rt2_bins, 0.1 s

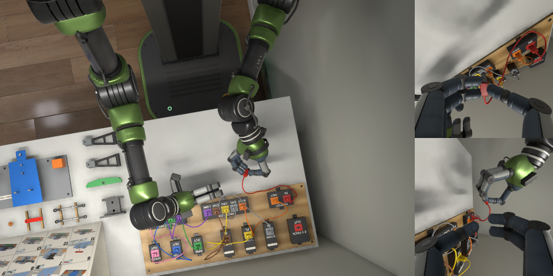R 518 10 144, -15 96 -26, -9 24 97, 14, tips 0 -16 130, 12 15 130, -12 15 130. L 489 95 118, 60 -19 -78, 60 75 28, 7, tips 0 13 128, 12 -12 130, -12 -11 130. Base. Camera 461 -22 1401, -7 2 -100, 18 98 0

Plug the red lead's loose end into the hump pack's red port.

0 127 133 127 128 128 128 226 128 128 128 128 128 128 128 128 128 130 127 129 128 125 125 255 128 128 128 128 128 128 128 128 128 128 128 128
